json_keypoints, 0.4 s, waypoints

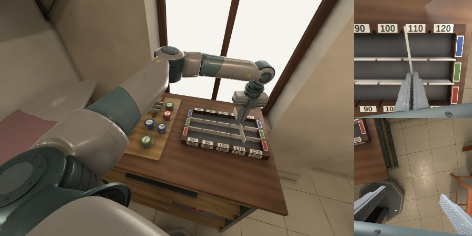R 473 -340 283, 0 0 -100, 0 -100 0, 128. L 693 67 90, -1 0 -100, 49 -87 0, 3. Base. Head 35 43. Camera 123 46 578, 59 42 -69, 57 -82 0
{"right": {"points": [473.6, -339.9, 402.9, 473.5, -265.8, 283.0, 473.4, -413.8, 282.9]}, "left": {"points": [693.8, 67.3, 209.8, 698.8, 57.0, 89.8, 687.4, 77.2, 89.8]}, "base": [0.0, 0.0, 0.000], "head": [0.608, 0.759]}

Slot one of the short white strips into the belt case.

{"right": {"points": [473.4, -339.9, 402.9, 473.4, -265.8, 283.0, 473.3, -413.8, 282.8]}, "left": {"points": [705.7, 26.2, 187.9, 710.1, 16.7, 68.0, 702.8, 35.5, 67.9]}, "base": [0.1, 0.0, 0.000]}
